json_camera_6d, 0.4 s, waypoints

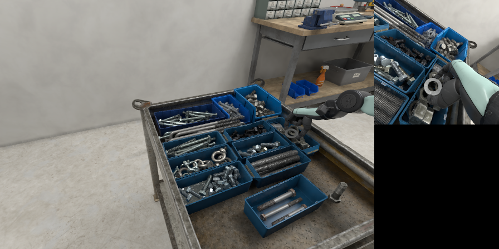R 427 28 830, -19 80 58, -43 -59 68, 30, tips 15 14 124, 15 74 125, 7 44 66, -10 41 59, -22 41 53. Camera 589, -1 -81 -59
{"arm": {"position": [0.427, 0.028, 0.830], "rotation": [-0.882, 0.125, -0.455, -0.434, -0.593, 0.678], "gripper": 0.030, "thumb": [0.015, 0.014, 0.124], "index": [0.015, 0.074, 0.125], "middle": [0.007, 0.044, 0.066], "ring": [-0.010, 0.041, 0.059], "little": [-0.022, 0.041, 0.053]}}

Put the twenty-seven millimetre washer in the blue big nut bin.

{"arm": {"position": [0.427, 0.028, 0.831], "rotation": [-0.880, 0.115, -0.461, -0.433, -0.591, 0.680], "gripper": 0.027, "thumb": [0.014, 0.014, 0.124], "index": [0.015, 0.073, 0.125], "middle": [0.007, 0.044, 0.066], "ring": [-0.010, 0.041, 0.060], "little": [-0.021, 0.041, 0.053]}}
